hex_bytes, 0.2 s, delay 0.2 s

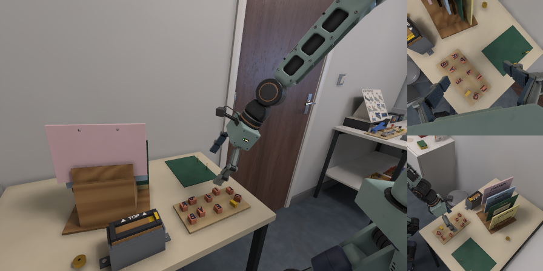R 55 297 529, -44 88 17, -5 -22 97, 138. Base. Camera 433, 2 35 94, 100 -7 0

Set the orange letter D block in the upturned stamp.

7D77F08087F57B37A64A4800800800
